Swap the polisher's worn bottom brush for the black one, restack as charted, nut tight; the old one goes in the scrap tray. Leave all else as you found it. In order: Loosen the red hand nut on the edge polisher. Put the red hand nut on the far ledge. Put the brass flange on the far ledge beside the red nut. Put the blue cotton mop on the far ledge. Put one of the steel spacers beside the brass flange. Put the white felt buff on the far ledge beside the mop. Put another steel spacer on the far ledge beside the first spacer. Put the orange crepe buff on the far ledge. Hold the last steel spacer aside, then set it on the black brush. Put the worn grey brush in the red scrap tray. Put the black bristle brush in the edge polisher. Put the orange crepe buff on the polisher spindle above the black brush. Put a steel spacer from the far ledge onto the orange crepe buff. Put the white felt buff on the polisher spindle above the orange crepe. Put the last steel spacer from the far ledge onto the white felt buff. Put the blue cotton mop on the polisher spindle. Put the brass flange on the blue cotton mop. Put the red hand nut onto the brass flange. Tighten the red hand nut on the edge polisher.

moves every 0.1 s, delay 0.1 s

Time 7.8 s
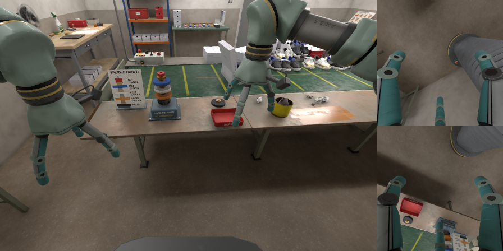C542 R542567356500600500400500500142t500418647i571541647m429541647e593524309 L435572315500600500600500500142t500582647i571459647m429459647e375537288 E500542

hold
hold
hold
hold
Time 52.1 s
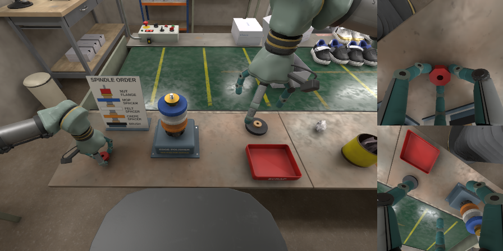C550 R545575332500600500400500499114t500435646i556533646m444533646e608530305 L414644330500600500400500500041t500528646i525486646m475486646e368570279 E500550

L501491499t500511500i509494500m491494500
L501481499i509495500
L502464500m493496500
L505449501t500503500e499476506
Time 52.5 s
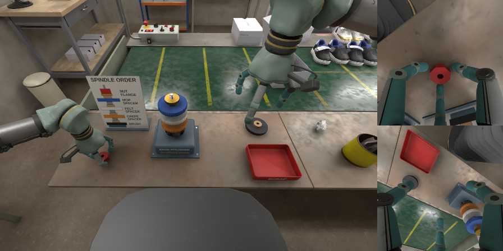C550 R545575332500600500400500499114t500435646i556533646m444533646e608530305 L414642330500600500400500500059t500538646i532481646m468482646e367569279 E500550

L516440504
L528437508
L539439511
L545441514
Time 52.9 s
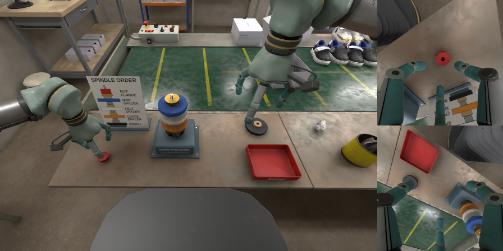C550 R545575332500600500400500499114t500435646i556533646m444533646e608530305 L419624331500600500400500500065t500541646i535480646m465480646e368561282 E500550

L547443514
L547444514
L547444514
L547444513
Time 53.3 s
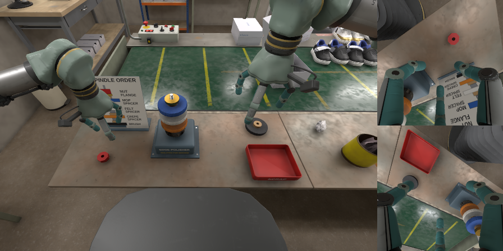C550 R545575332500600500400500499114t500435646i556533646m444533646e608530304 L434604337500600500400500500065t500541646i535480646m465480646e377552295 E500550

L548445514
L550449515
L556461519
L560475522
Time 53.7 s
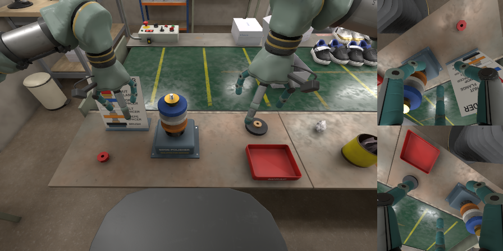C550 R545575332500600500400500499114t500435646i556533646m444533646e608530304 L451585342500600500400500500065t500541646i535480646m465480646e391540307 E500550

L560490521
L556498518
L550503511
L543505505
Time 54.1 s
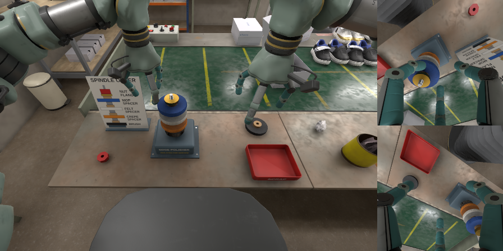C550 R545575332500600500400500499114t500435646i556533646m444533646e608530304 L471579349500600500400500500065t500541646i535480646m465480646e411535317 E500550

L531509500
L519513499
L508515499
L502514499
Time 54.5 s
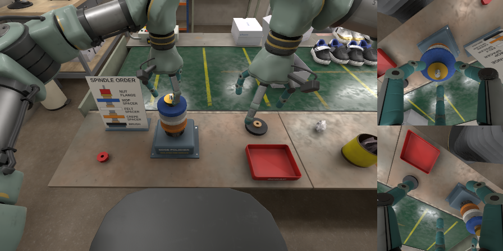C550 R545575331500600500400500499114t500435646i556533646m444533646e607530304 L484582351499600500400499500065t500541646i535480646m465480646e422537321 E500550

L499509498
L499504498
hold
hold
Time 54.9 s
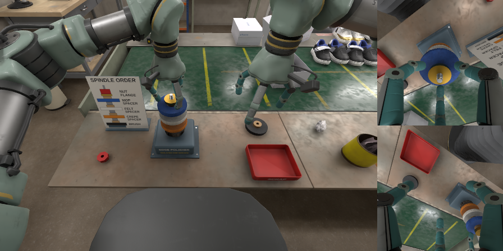C550 R545575331500600500400500499114t500435646i556533646m444533646e608530304 L485586351500600500400500500065t500541646i535480646m465480646e422540322 E500550

hold
L499499500t500492500i493504500m507503500
L500499501t500489500i490506500m510505500
Lt500489500i490506500m510505500
Lt500489500i490506500m510506500
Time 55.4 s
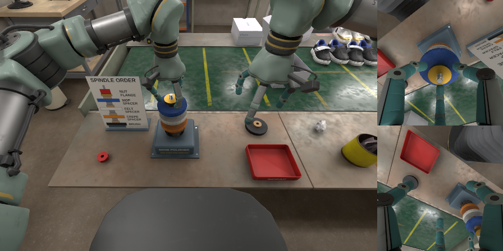C550 R545575331500600500400500499114t500435646i556533646m444533646e608530304 L485587351500600500400500500054t500534646i530482647m470482646e422540322 E500550

Lt500495500i499501500m509506500
L499499499t500496498i493504497m505503498
Lt500490496i484509493m513508494
Lt500486494i479512490m517510491
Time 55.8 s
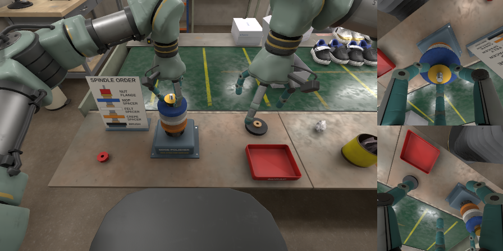C550 R545575331500600500400500499114t500435646i556533646m444533646e608530304 L485586351500600500400500500044t500530647i528484647m475485647e423540322 E500550

Lt500484494i479512490m519510491
L499497499
L499491499
R498499499 L499482498
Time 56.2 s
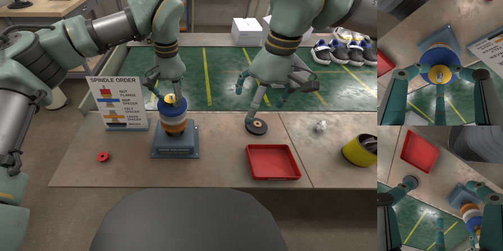C550 R545575331500600500400500499114t500435646i556533646m444533646e608530304 L485587351500600500400500500042t500529646i526485646m475486646e422540322 E500550

R492500501 L499468498
R483503505 L496458497
R466508512 L485461495
R451512519 L471473491
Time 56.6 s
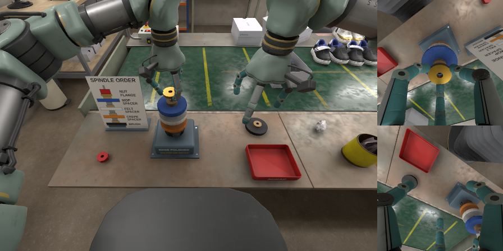C550 R542575332500600500400500499114t500435646i556533646m444533646e606530306 L485578351500600500400500500042t500529646i526485646m476486646e423534321 E500550

R438515524 L452489487
R431515526 L438501483
R429514527 L432512481
R430511526 L433521480
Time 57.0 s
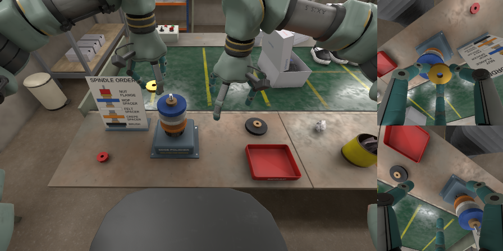C550 R523581340500600500400500499114t500435646i556533646m444533646e588533316 L471572348500600500400500500042t500529646i526485646m476486646e410530316 E500550

R435509523 L440533480i480513491m518509492
R440506520 L447543481
R447504513 L452550483
R454504507 L454552484
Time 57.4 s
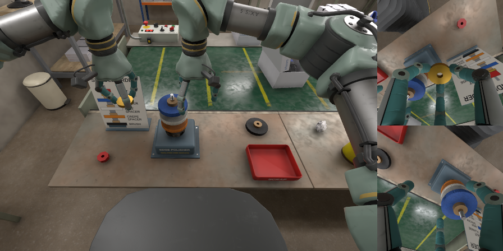C550 R500585349501600499400501499114t500435646i556533646m444533646e565534323 L449583341500600500400500500042t500529646i526485646m476486646e391538306 E500550

R466508501 L454553484
R479513499 L455553483
R491516498 L455553483
R498515499 L456553484500500500500
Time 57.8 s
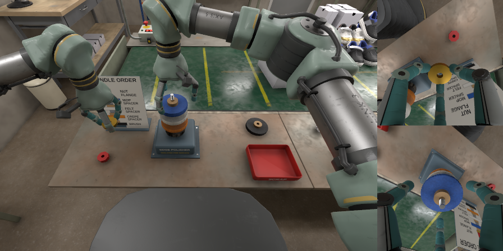C550 R486587351501600500400501499114t500435646i556533646m444533646e551536324 L433602336500600500400500500042t500529646i526485646m476486646e377550294 E500550

R501509499 L459553486
L464552487
L475550490
L486547494
